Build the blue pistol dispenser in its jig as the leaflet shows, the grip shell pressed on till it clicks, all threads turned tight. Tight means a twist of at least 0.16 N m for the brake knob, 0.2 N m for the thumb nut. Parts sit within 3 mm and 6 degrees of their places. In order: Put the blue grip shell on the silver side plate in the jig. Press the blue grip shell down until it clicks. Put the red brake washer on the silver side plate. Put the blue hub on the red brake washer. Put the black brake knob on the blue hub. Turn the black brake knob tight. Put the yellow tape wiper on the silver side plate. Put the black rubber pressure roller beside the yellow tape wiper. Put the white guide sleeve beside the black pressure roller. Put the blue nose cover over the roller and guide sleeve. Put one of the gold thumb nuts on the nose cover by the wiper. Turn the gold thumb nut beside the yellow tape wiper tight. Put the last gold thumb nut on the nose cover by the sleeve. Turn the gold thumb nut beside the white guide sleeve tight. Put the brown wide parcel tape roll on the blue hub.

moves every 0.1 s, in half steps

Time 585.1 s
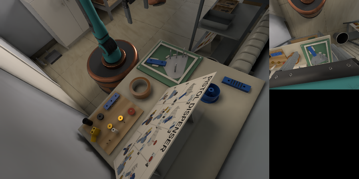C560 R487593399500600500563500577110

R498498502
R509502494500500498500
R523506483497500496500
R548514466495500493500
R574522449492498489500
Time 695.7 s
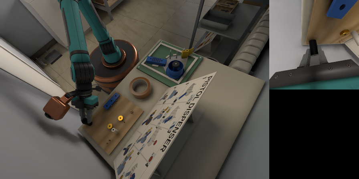C560 R417638287483569430597500476025

R527424523500492500500
R555434542500480500500
R583450559500466500500
R606468573500456498500
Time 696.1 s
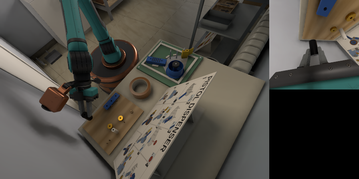C560 R424628292489570429599500485025

R617478581500452498500
R623482586500450498500
R623482588500448498500
R625484590500448498500
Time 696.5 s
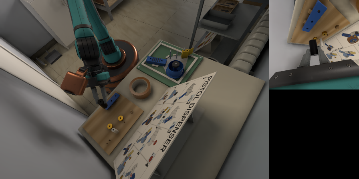C560 R442625305508569428599501511025

R623482590500448498500
R623484590500448498500
R624482592500448498500
R624484592502448498500
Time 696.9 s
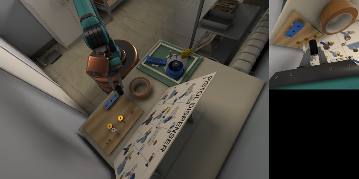C560 R462623320527569433592501539025

R624484592502446498500
R624484592502446500500
R624484592500446498500
R622482595500448498500
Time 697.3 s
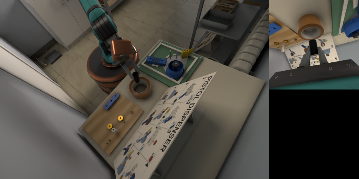C560 R482620334545569444577501563025

R622484597502448498500
R621484597502448498500
R621484597502448500500
R618484595502446498500
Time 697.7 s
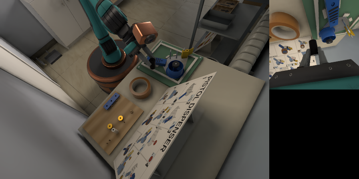C560 R501618349559569459557501582025

R618482595502446498500
R618482595502448498500
R614484594502450498500
R602494584500454500500
